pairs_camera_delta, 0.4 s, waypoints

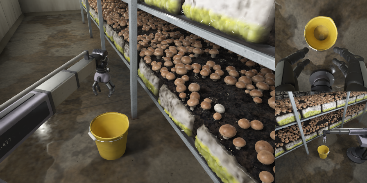R -207 9 1186, 0 84 54, 95 16 -26, 66, tips 19 -41 146, 18 41 147, -18 41 147, -18 -42 147. Camera 1193, 0 -84 -54

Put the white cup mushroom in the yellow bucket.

position x=+0 y=-79 z=-50 grip=+1 thumb thumb_x=+0 thumb_y=+0 thumb_z=+0 index index_x=+0 index_y=+0 index_z=+0 middle middle_x=+0 middle_y=+0 middle_z=+0 ring ring_x=+0 ring_y=+0 ring_z=+0
